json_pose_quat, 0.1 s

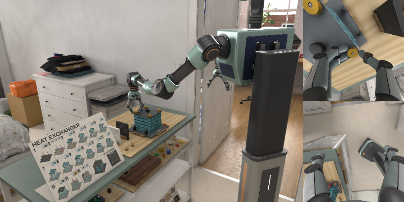R 583 -168 227, -1 0 -100, -83 -56 1, 126, tips 0 -80 143, 12 78 144, -12 79 144. L 532 498 154, 0 -1 -100, 6 100 -1, 26, tips 0 21 145, 12 -22 146, -12 -21 145. Base. Camera -940 847 759, 90 -28 -33, -31 -95 -3
{"right": {"position": [0.583, -0.168, 0.227], "rotation": [0.004, 0.883, -0.470, -0.002], "gripper": 0.126, "thumb": [0.000, -0.080, 0.143], "index": [0.012, 0.078, 0.144], "middle": [-0.012, 0.079, 0.144]}, "left": {"position": [0.532, 0.498, 0.154], "rotation": [0.001, -0.032, -0.999, 0.005], "gripper": 0.026, "thumb": [0.000, 0.021, 0.145], "index": [0.012, -0.022, 0.146], "middle": [-0.012, -0.021, 0.145]}, "base": [0.000, 0.000, 0.000]}

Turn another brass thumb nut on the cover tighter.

{"right": {"position": [0.583, -0.168, 0.226], "rotation": [0.003, 0.883, -0.470, -0.002], "thumb": [0.000, -0.079, 0.143], "index": [0.012, 0.079, 0.144]}, "left": {"position": [0.531, 0.496, 0.166], "rotation": [0.002, -0.013, -1.000, 0.001], "gripper": 0.028, "thumb": [0.000, 0.023, 0.145], "index": [0.012, -0.023, 0.146], "middle": [-0.012, -0.023, 0.146]}}
